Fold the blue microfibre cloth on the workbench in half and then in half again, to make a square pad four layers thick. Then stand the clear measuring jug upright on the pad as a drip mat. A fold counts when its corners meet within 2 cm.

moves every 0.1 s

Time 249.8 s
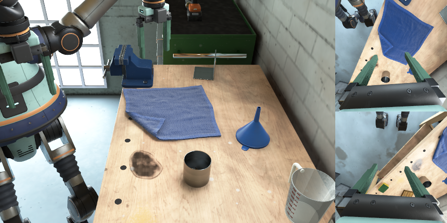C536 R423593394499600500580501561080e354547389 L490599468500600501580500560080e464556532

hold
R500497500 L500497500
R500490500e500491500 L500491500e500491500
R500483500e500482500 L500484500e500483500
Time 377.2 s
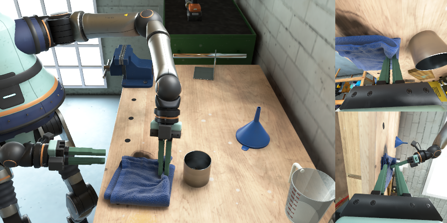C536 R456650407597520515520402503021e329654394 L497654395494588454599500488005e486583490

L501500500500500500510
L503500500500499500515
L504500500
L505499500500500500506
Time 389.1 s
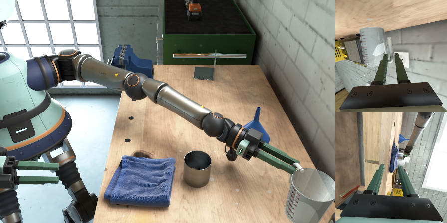C536 R427653393597521515521402503041e307676379 L582639385582515445556500583018e476624462

L501500499500500500494e496507493
Le497505495
L500499500500500500496
hold
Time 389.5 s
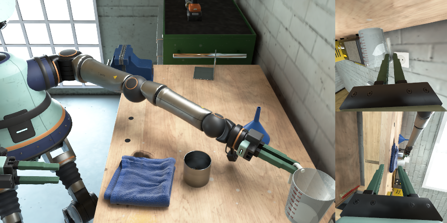C536 R427653393597521515521402503041e307676379 L582639385582515445556500583011e475625460

hold
hold
L500500501500500500497
Re499500500 L499498502e505493509
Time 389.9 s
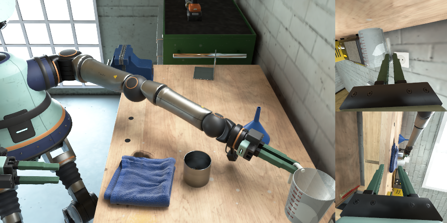C536 R427653393597521515521402503041e307676379 L582639385582516445556499583010e475625460

L498496502500500501500e509490514
L496493503e510487518
L496492502
L497494502500500499500
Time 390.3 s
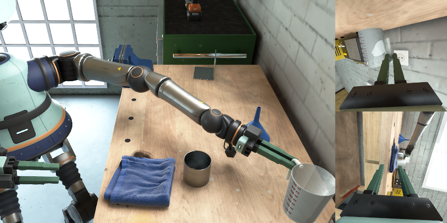C536 R427653393597521515521402503041e308677378 L580636386582516445556500583010e479620467

L498496501
hold
hold
hold
R500500500
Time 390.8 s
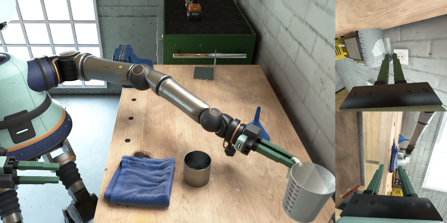C536 R427653393597521515521402503041e308677379 L580635386582515445556499583010e480619469

R500497500e499496502 L500497500e500496501
R500490500e498490502 L500491500e500490501
R500484500e499483501 L500483500e500484500
R500478500e500479500 L500478500e500479500
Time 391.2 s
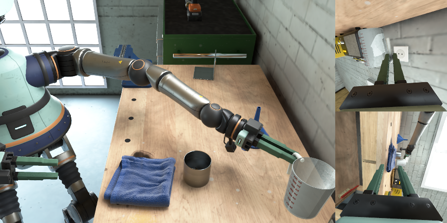C536 R427648393597521515521402503041e308673379 L580630386582515445556499583010e480615469

R500473500e502477498 L500473500e500475500
R500474500e501478498 L500474500e500476500
R500476500e500478499 L500476499e500477500
R500479500e499479500 L500479500e500479500
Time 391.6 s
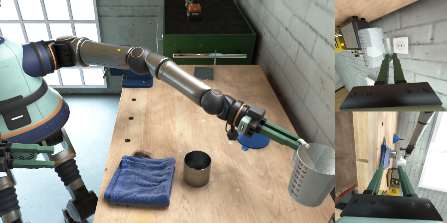C536 R427638393597521515521402503041e308662378 L580620386582515445556499583010e480605469

R500480500e499479501 L500480500e500479500
R500479500e499479501 L500478500e500478500
R500479500e499479500 L500478500e500479499
R500478500e499479500 L500478500e500479499
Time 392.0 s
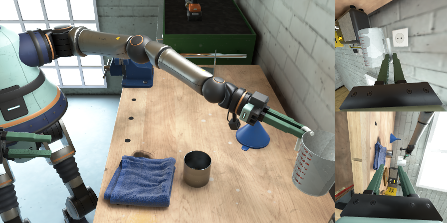C536 R427627394597521515521402503041e308653378 L580609386582515445556499583010e480595469

R500479500e499479500 L500479500e500479499
R500478500e499478500 L500479500e500479500
R500482500e497479501 L500482500e500481500
R500489500e496484503 L500488500e500486499
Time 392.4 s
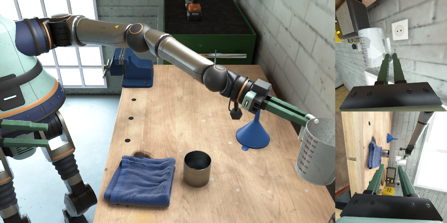C536 R427619394597521515521402503041e308644379 L580601386582515445556499583010e480586469

R500496500
hold
hold
hold
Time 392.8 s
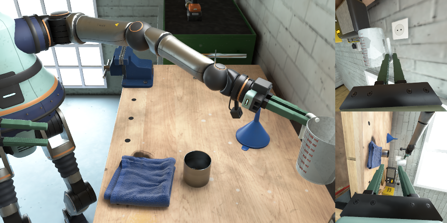C536 R427619393597522515521402503041e307642379 L580601386582515445556500583010e480585469

hold
L489501502500504500500
L476502503500509500500
L464500505500513499500
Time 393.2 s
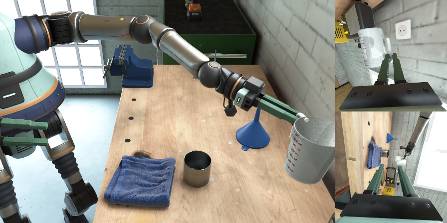C536 R427618394597521515521402503041e307642379 L573601387577515438563499578010e483583478

L455502504501516499500
L451502505500517499500
L450502506500518499500
L449504507501518499500
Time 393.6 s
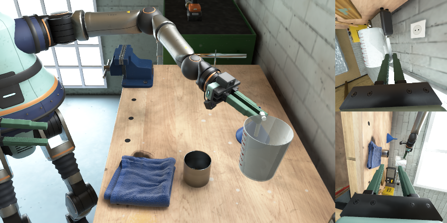C536 R427618394597521515521402503041e307642379 L552602390559515421580497560010e486584499

L450505507501518499500
L450508509501518500500
L453511511500516500500
L455513512500515500500
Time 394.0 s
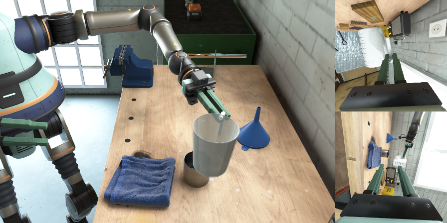C536 R427618394597521515521402503041e307642379 L531606394539515409592496538010e485586514

L456515513500515500500
L456515514500515500500
L458515515500514500500
L457514514500514500500
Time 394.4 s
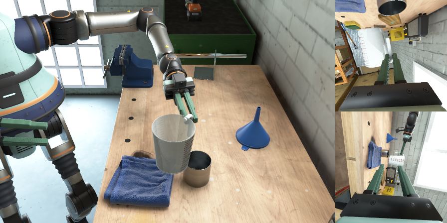C536 R427618394597521515521402503041e307642379 L512613401518515403598496518010e482592526

L460513513500514500500
L467511512500512500500
L474509510500509500500
L485504505
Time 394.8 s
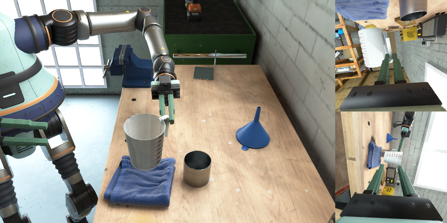C536 R427618394597521515521402503041e307642379 L498617406503516401600496502010e479594532

L494501501
hold
L501500500500501501500
L501500500
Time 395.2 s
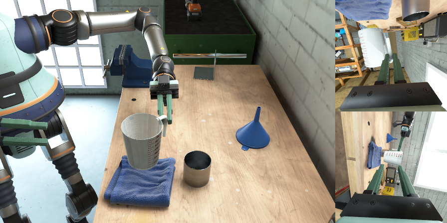C536 R427618394597521515521402503041e307642379 L498617406502516401600496502010e478594533

hold
L500501500
L500508500
L500516500
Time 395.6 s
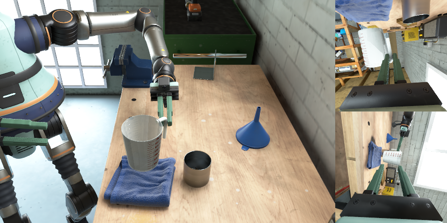C536 R427618394597521515521402503041e307642379 L498620406502516401600496501010e478594532

L499522499
L499525500
L500523500
L500519500500499499500
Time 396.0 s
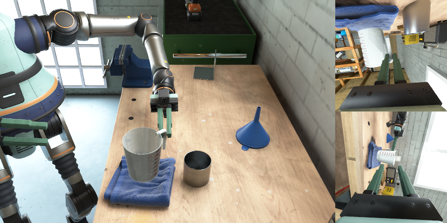C536 R427618394597521515521402503041e307642379 L498630406502516401600496502010e479599531

L500511500
hold
hold
L500500500
hold
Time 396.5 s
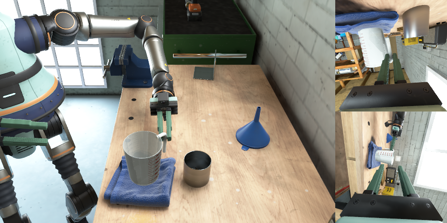C536 R427618394597521515521402503041e307642379 L498631406503516401600495502010e478601531

L500502500e499505500
L500504500
L500505500
L500504500
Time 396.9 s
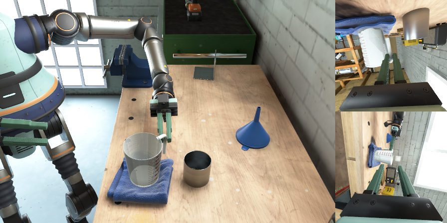C536 R427618394597521515521402503041e307642379 L498633405503516401600495502010e478602531

L500504500
L500504500
L500505500
L500505500
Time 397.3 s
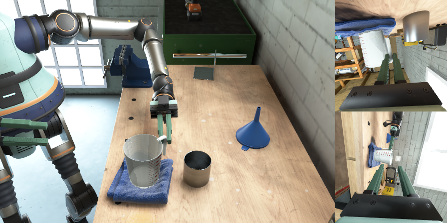C536 R427618394597521515521402503041e307642379 L498634406503515401600496502010e478604530

L500500500500500500500
hold
hold
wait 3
L499501500501500500503
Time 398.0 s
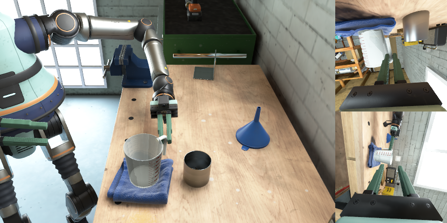C536 R427618394597521515521402503041e307642379 L498634406503515401600496502010e478604531

L499500500
L500499499500500500509
L501499500
L501499501
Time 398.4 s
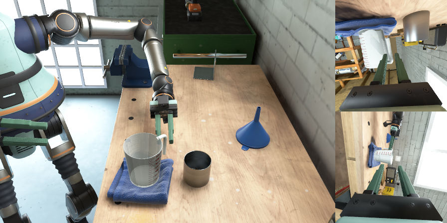C536 R427618394597521515521402503041e307642379 L498634405503516401600496502021e478603530

L501499502
L501500503
hold
hold
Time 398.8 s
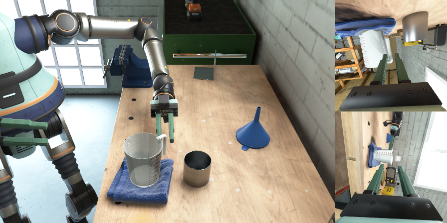C536 R427618394597521515521402503041e307642379 L498634406503515401600496502021e478603531

hold
L500500506
L500499512
L500497516
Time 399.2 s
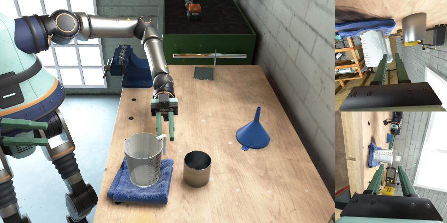C536 R427618394597521515521402503041e308642379 L498634409503516401600496502021e477601533

L500494517500501500509
L501486518
L503478519500500500516
L503472518
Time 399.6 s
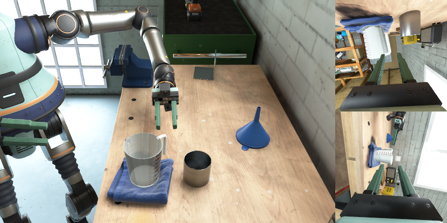C536 R427618394597521515521402503041e307642379 L499628417503516401600496502039e475593539

L503469517500500500509
L503471515
L502477512
L502487507
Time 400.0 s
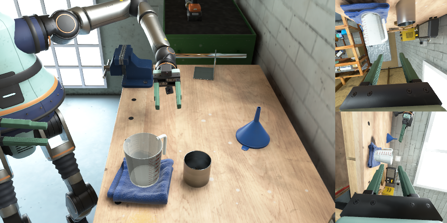C536 R427618394597521515521402503041e307642379 L500616423503516401600496502048e471582544

hold
hold
hold
hold
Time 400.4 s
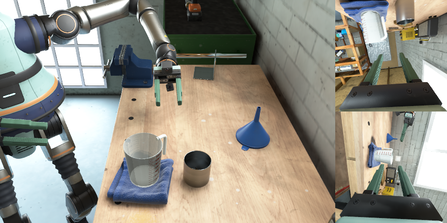C536 R427618394597521515521402503041e307642379 L500615424503516401600496502048e471581544

hold
hold
hold
hold
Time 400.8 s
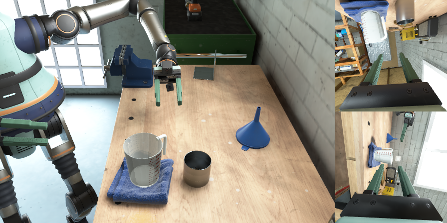C536 R427618394597521515521402503041e308642379 L500615424503516401600496502048e471581544

done
